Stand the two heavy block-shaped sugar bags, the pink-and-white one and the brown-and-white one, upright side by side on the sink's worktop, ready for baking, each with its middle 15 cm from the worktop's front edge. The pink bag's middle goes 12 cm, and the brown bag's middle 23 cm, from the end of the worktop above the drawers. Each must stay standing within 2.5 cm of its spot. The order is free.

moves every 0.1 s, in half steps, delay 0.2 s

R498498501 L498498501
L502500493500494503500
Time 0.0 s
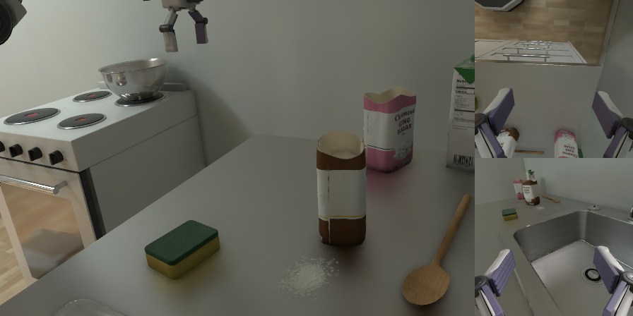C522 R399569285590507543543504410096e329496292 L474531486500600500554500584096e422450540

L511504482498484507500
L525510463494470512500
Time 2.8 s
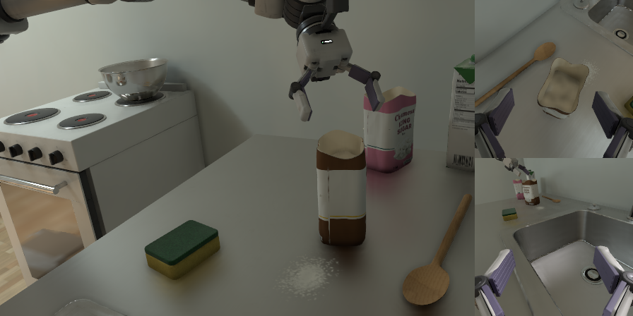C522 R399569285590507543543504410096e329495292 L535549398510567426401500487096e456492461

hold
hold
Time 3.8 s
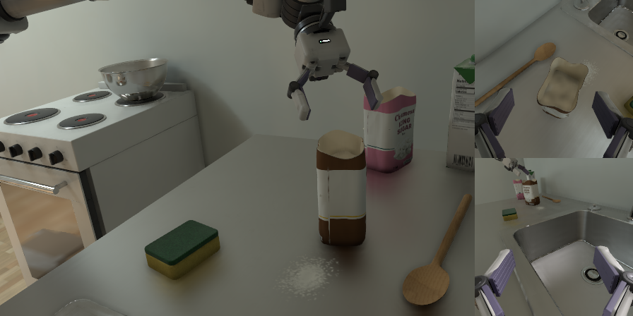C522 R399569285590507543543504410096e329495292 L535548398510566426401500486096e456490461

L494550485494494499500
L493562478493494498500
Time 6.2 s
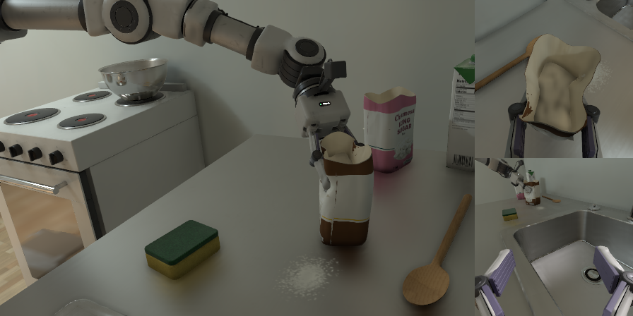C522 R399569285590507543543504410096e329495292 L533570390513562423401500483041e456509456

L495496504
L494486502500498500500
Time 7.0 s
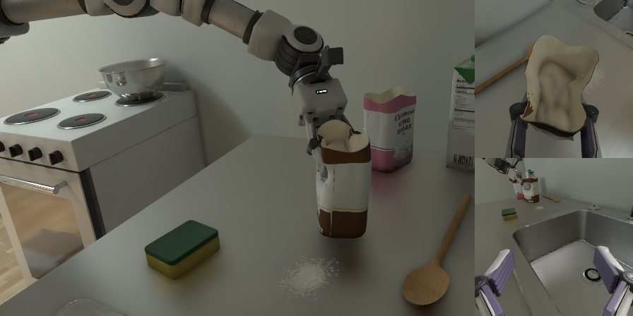C522 R400569285590507543543504410096e329495292 L532564390513563424402500483039e456498456

hold
hold
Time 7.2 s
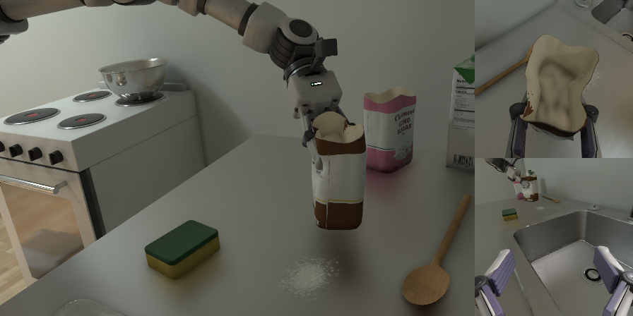C522 R399569285590507543543504410096e328495292 L531562391514563423402500482039e456493457

R497498502
hold
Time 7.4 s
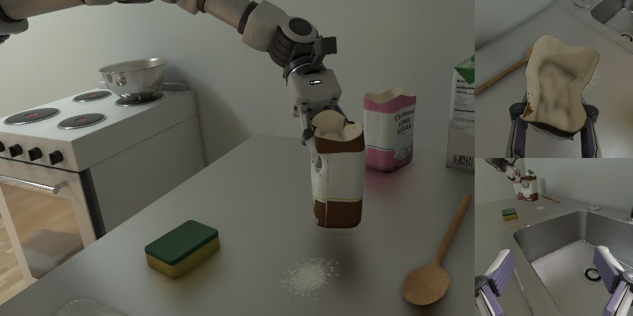C522 R399569285590507543543504410096e328495292 L531562391514563424402500482039e455492457

hold
hold
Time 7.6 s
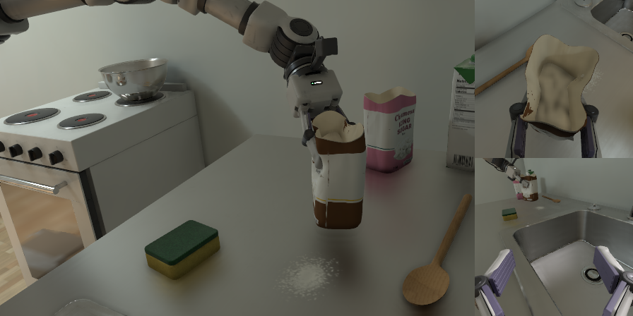C522 R399569285590507543543504410096e328495292 L531562391514563424402500482039e456492457

hold
hold
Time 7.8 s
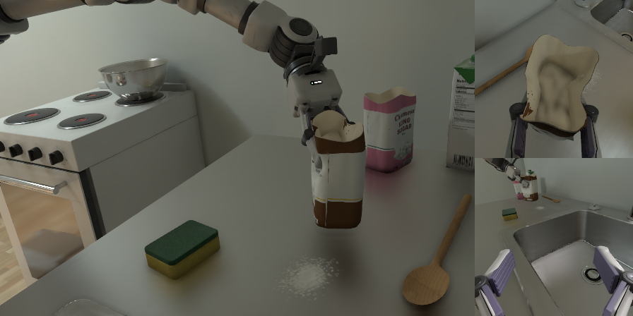C522 R399569285590507543543504410096e328495292 L531562391514563423402500482039e456492457

hold
hold
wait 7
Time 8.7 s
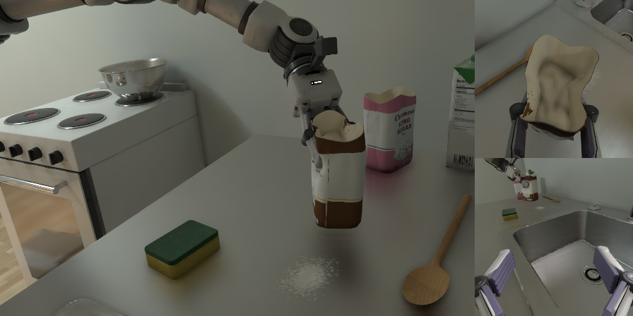C522 R399569285590507543543504410096e328495292 L531562391514563423402500482039e456492457

hold
L492486523498498501500
L488478544
L483468573498496501500
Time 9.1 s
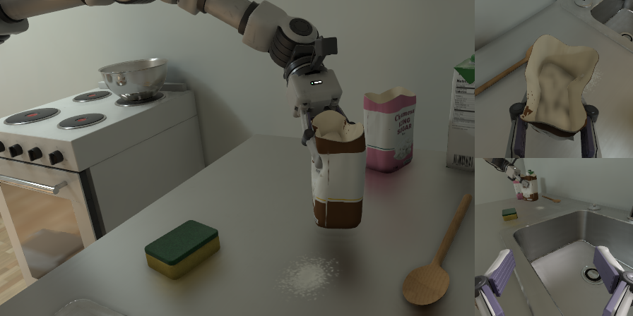C522 R399569285590507543543504410096e328495292 L531562391514563423402500482039e456492457

L476464591498494501500
L471466605498490501500
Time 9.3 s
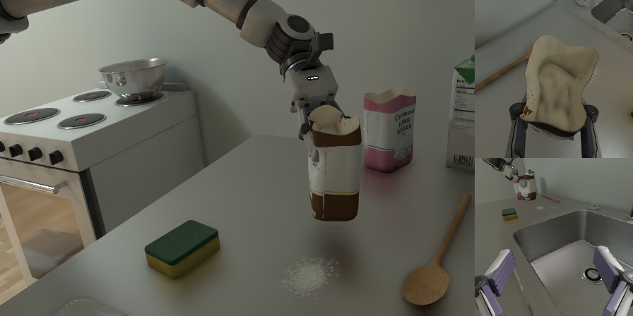C522 R399569285590507543543504410096e328495292 L530559398515562423402500480039e456485463

L469468609500490500500
L466472608501490502500
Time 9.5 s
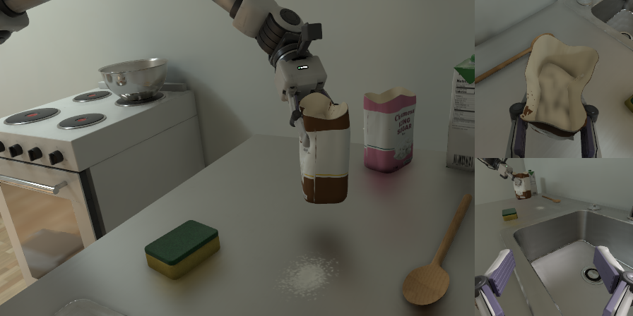C522 R399569285590507544543504410096e328495292 L527556409518562423403500477039e455476471

R498498501 L465474609501488502500
L460476610501486502500
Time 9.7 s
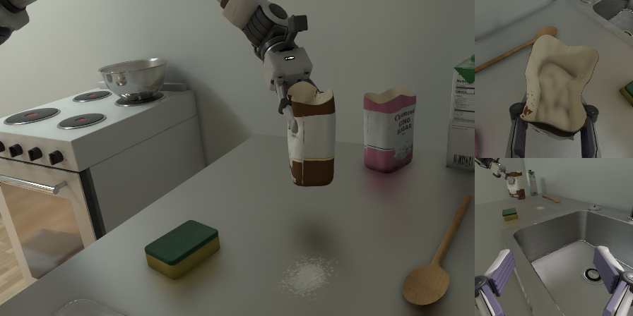C522 R399569285590507543543504410096e328495292 L525554417521562424404500474039e455473476

L459478611502484503500
L455480609504480505500
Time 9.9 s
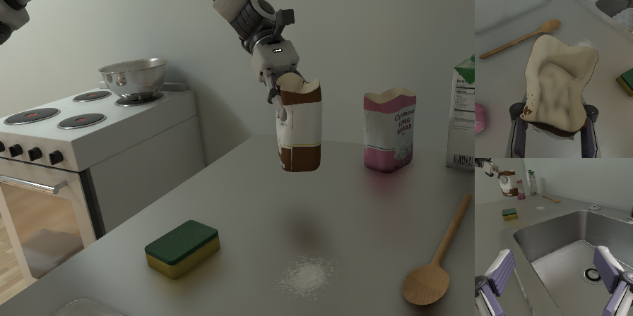C522 R399569285590507544543504410096e329495292 L522553427524562425405500469039e453467487

L455480607505476504500
L456484591504472502500
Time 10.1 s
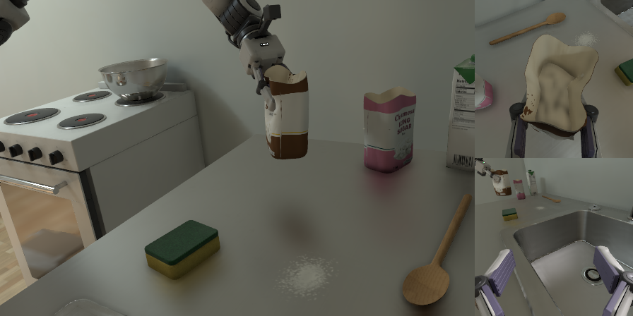C522 R399569285590507544543504410096e329495292 L518551439528563427407499463039e450463500

L460490576505470504500
L464498552504466502500
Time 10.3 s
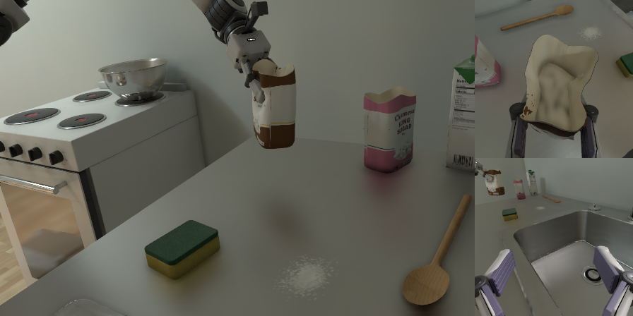C522 R399569285590507544543504410096e329495292 L513549449534564431411499455039e445462515

L473500531502464499500
L478504514502464499500
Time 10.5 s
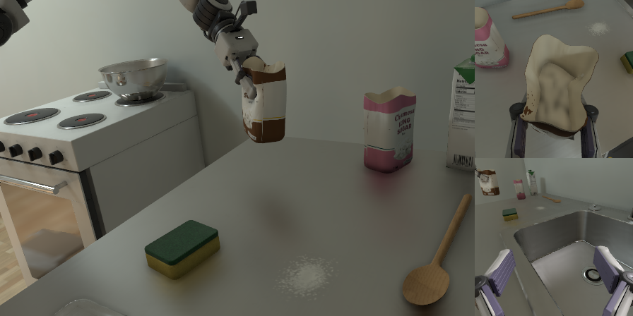C522 R399569285590507544543504410096e329495292 L509549456541565436416498445039e440463528

L482506503502464499500
L488510491500464497500
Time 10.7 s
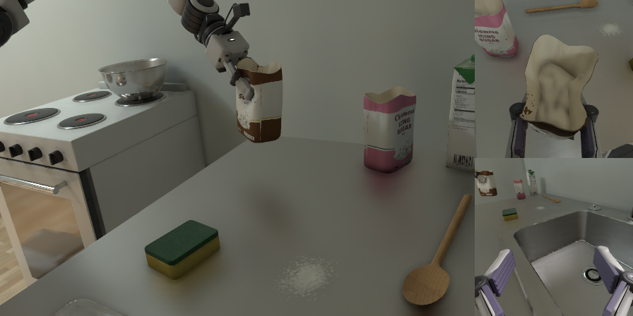C522 R399569285590507543543504410096e329495292 L507550458549565442424499435039e438465534

L494514479499464496500
L497526467499464496500
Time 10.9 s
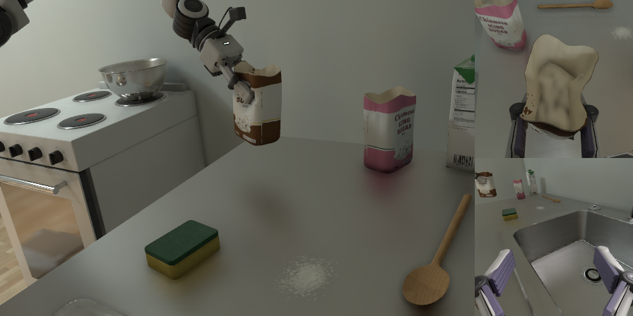C522 R400569285590507543543504410096e329495292 L506553458558566451436500424039e439463530

L497540457498464497500
L497552457498468497500
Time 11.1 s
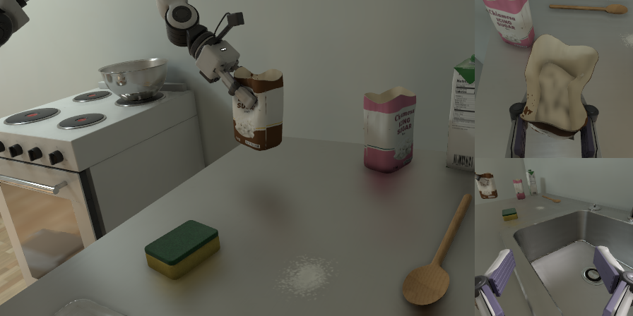C522 R400569285590507543543504410096e329495292 L506555456563565457443500418039e440461525

L499554466496472495500
L498546481498478497500
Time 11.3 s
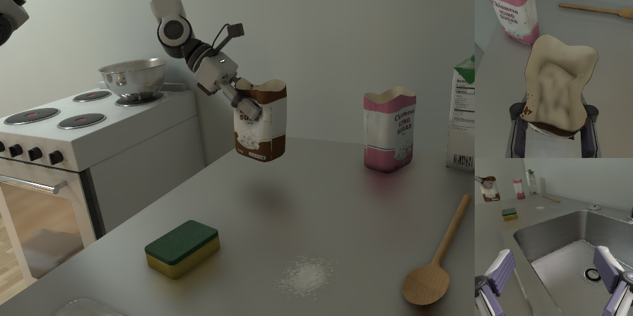C522 R400569285590507543543504410096e329495292 L507560451568564465454500411039e445458510

L496532495499486498500
L495516504
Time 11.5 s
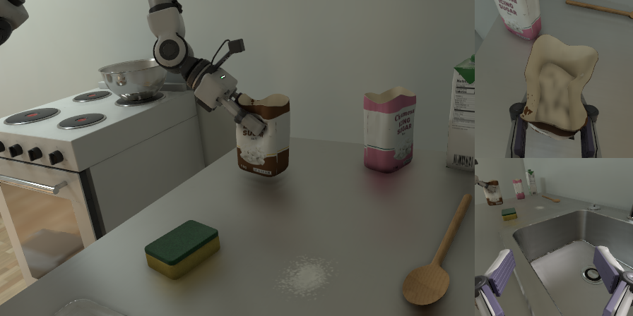C522 R400569285590507543543504410096e329495292 L507566447572563470462500407039e449459495

hold
L498502504500498500500
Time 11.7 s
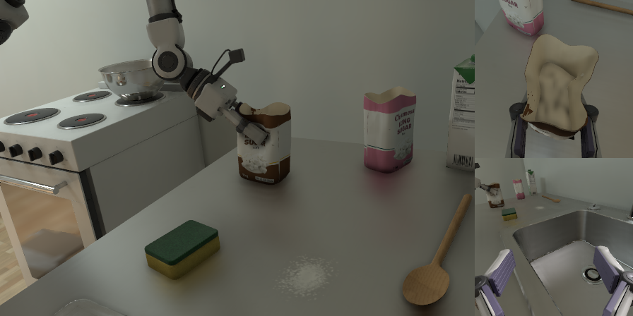C522 R399569285590507543543504410096e329495292 L507569447573563473466500406039e451462487

hold
hold
